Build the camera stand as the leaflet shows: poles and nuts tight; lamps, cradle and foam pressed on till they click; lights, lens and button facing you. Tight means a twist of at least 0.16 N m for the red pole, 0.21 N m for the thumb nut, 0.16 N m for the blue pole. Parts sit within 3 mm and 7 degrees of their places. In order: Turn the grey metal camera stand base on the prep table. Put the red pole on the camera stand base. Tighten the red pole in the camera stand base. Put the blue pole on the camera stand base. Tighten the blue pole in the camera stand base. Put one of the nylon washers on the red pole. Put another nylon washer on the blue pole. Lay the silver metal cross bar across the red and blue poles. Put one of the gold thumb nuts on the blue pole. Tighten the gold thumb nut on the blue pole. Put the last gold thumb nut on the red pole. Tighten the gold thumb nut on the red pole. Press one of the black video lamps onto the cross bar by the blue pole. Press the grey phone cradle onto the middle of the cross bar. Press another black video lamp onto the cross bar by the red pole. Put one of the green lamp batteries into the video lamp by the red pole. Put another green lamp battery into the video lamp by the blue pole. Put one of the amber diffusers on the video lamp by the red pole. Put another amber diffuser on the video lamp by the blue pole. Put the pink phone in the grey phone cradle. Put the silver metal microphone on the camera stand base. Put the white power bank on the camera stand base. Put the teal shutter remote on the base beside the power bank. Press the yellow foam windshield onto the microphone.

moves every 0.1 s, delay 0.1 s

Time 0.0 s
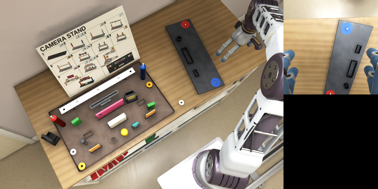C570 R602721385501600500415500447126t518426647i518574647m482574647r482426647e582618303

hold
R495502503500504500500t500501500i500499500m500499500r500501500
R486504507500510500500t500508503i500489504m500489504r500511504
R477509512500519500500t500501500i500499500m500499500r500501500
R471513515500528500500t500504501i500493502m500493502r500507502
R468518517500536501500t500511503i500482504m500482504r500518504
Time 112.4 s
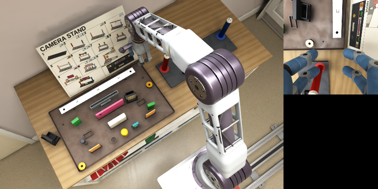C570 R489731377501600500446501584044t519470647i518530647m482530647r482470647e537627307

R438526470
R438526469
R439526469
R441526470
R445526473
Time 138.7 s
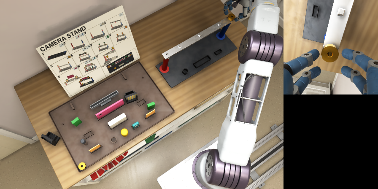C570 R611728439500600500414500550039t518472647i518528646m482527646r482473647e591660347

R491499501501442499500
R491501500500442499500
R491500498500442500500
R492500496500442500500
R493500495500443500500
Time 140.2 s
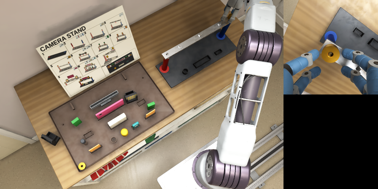C570 R605728437500600500459500409039t518472647i518528646m482527646r482473647e588655345

R499500501500504500500t500509500i500492500m500492500r500509500
R500500501500504500500t500506500i500490500m500490500r500505500
R501500501500505500500t500501500i500495500m500495500r500505500
R501500501500508500500t500502499i500499500r500502500
R501500502500516500500t500508498i500493498m500495498r500507498
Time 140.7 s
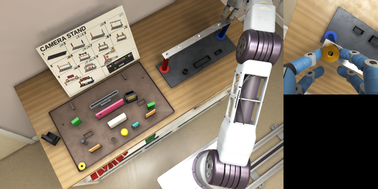C570 R605728438500600500452500412028t518478647i518522647m482518646r482480647e588655345

R502500503500526500500t500513496i500486495m500488495r500513495
R505500504499541500500t500516494i500480492m500484493r500517493
R507500504499553500500m500488495r500512495
R508500504500560500500m500494498
R509500502500562500500t500514495i500482493m500497499
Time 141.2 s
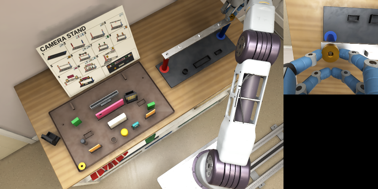C570 R607728440500600500408500460025t518479647i518521646m482506641r482494642e589659347

R509500499500562501500
R508500498500562501500
R507499496500562501500
R506500494499562501500
R505499492499562501500
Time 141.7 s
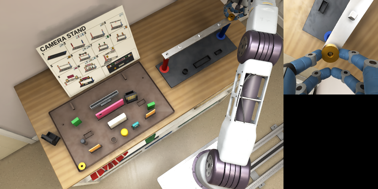C570 R612728439500600500423500563025t518479647i518521646m482507642r482494642e592658347

R503500491500562500500
R501500491500561500500
R499499491500561501500
R496500491500562501500
R494499491500562500500
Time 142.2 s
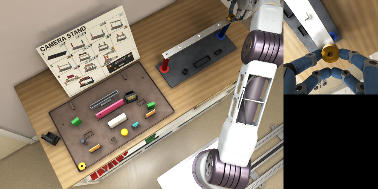C570 R614729434500600500520500598025t518479647i518521646m482507642r482494642e592653343

R493499493500562500500
R491500494500562501500
R490499496500562501500
R489499498500561501500
R489500500500561500500t501514495i499481493
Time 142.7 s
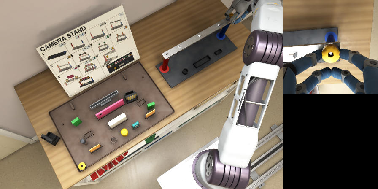C570 R610729431500600500596500527025t518480647i518521646m482507642r482494642e590649340

R489500502500562500500i499481493
R490499504500562500500i498481493
R491499506500561500500i498481493
R493500508500561500500i498481493
R494500508500560500500i498481493
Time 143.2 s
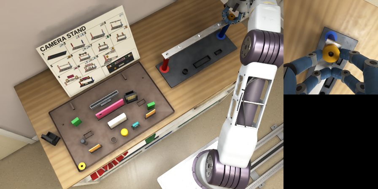C570 R605729432500600500569500427025t518480647i518522646m482507642r482494642e588650342

R497500507500551500500i498481493
R498499506500539500500i498481493
R499499504500522500500i498481493
R500500501i498481493
Rt500513495i498481493
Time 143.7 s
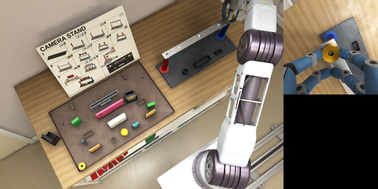C570 R604729435500600500507500400025t518480647i518522646m482507642r482494642e587652343

Ri498481493
R500500500500500500500t500510496i499485495r500503499
R500499500500502500500t500503499i500495499m500499500r500501500
R500500500500503500500t500499500i500501500m500501500r500499500
R500500500500501500500
R500500500500496500500i500501500m500501500r500499500
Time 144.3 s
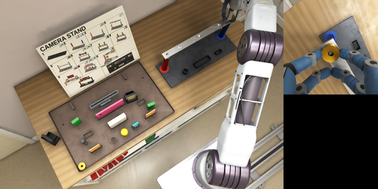C570 R604729435500600500505500400028t518478647i518523647m482507642r482493642e587652343

R500498498500487500500t500499500i500501500m500501500r500499500
R501497496500476500500t500497500i500503500m500503500r500497500
R502497494501462500500t500493500i500507500m500511502r500489502
R504499493501450500500m500515504r500485504
R505500493500443500500t500497500i500504500m500515504r500485504
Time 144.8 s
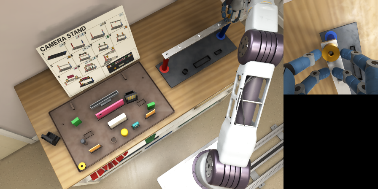C570 R605728433500600500545500411038t518473647i518527647m482513643r482487643e588650341

R507501494500442500500i500500499r500490503
R508500496500442500500i500498500m500506501r500494501
R508499497501442499500
R508501499500441499500r500498500
R509500500500442500500
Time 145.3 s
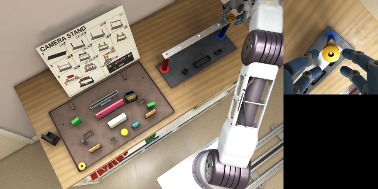C570 R608728431500600500600500493041t518472647i518528647m482526646r482473646e589648340

R509500503500442500500m500501500r500499500
R508499504501442500500
R506500506501441500500
R505501507500442500500
R504500508500442499500
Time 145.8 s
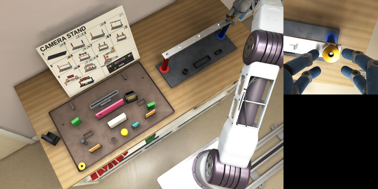C570 R612728433500600500557500582040t518472647i518528647m482527646r482472647e591652342

R503500509500442499500
R500500509500442500500
R498501509500442500500
R496500508501441500500
R495500507501441500500
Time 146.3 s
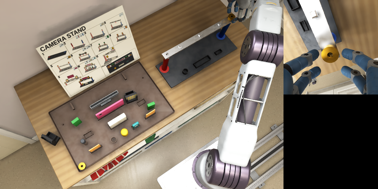C570 R613728437500600500459500591040t518472647i518528647m482527646r482472647e592657346

R494500506500442500500
R493501505500442499500
R492500503501442499500
R491499501501442500500
R491500500500442500500
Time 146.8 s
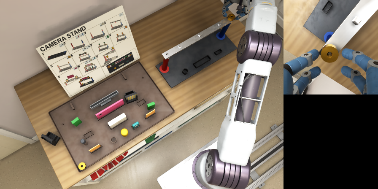C570 R609728440500600500401500512040t518472647i518528647m482527646r482472647e590659347

R491500498500442500500
R492499496500442500500
R493500495501443500500
R495502495501452499500
R497502495500464499500
